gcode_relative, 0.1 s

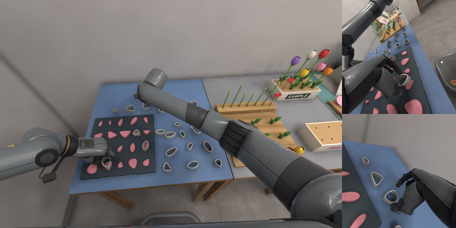R 658 109 51, -1 0 -100, 85 52 -1, 30, tips 17 14 123, 26 78 125, 6 44 75, -13 40 66. L 349 239 58, 2 -1 -100, -36 93 -1, 17, tips 17 -24 123, 26 -70 125, 6 -44 66, -13 -42 59. Base. Head -2 52. Camera 125 -2 617, 61 -2 -79, -3 -100 0

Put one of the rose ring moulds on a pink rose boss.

T1 G91 G1 X0.0 Y0.0 Z0.0 A0.0 B0.0 C0.0 S29.8
T2 G91 G1 X0.0 Y-0.1 Z-0.4 A0.0 B0.0 C0.0 S1.4
T2 M100 (ring) 0.0 0.0 1.1
